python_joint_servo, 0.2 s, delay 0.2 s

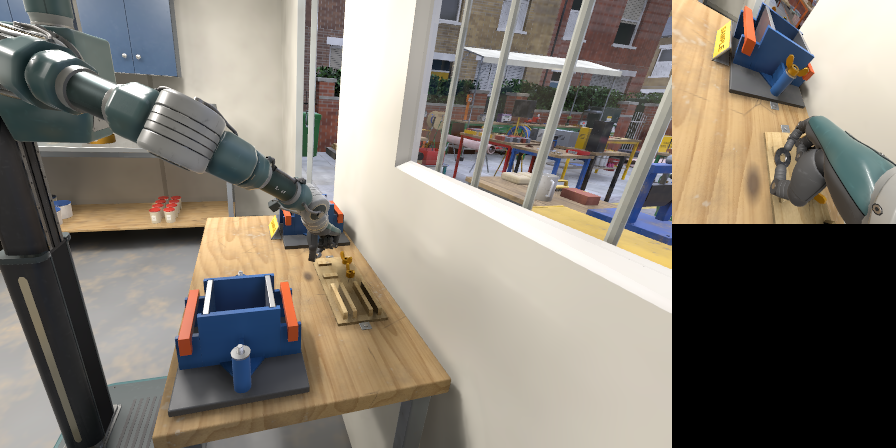R joints 75 36 -111 72 110 -24 -36, 607 -94 45, 1 0 -100, 54 84 0, 13, tips 18 27 107, 18 65 107, 6 45 62, -10 43 56, -22 42 51. Torso joints 829. Base. Camera 437 -885 478, 24 89 -38, 97 -24 6
arm.servo_j([1.312, 0.620, -1.930, 1.265, 1.917, -0.425, -0.622])
arm.gripper.move(0.013)
arm.move_thumb(0.018, 0.027, 0.107)
arm.move_index(0.018, 0.065, 0.107)
arm.move_middle(0.006, 0.045, 0.062)
arm.move_ring(-0.010, 0.043, 0.056)
arm.move_little(-0.022, 0.042, 0.051)
torso.move(0.829)
base.move(0.000, 0.000, 0.000)

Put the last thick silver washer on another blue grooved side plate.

arm.servo_j([1.485, 0.777, -2.162, 1.595, 1.294, -0.282, 0.229])
arm.gripper.move(0.000)
arm.move_thumb(0.017, 0.033, 0.103)
arm.move_index(0.019, 0.057, 0.104)
arm.move_middle(0.006, 0.045, 0.063)
torso.move(0.827)
